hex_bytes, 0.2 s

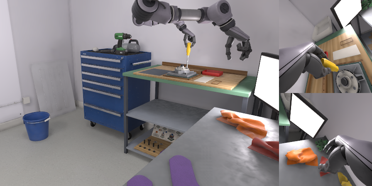R 441 124 1008, 0 100 0, 100 0 -3, 41, tips 15 19 124, 23 75 126, 5 75 125, -11 40 66, -27 38 59. L 397 139 1797, 0 100 8, -97 -2 22, 19, tips 15 -29 124, 22 -64 125, 5 -62 125, -12 -43 56, -28 -40 50. Base. Camera 1243, 0 29 96, 100 -1 0

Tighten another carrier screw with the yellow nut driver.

80080080080080080090C8008008008008008008008008008008008008008008007FC80B8038547EBDB1F2D800800800800800800800800800800800800800800800800800800
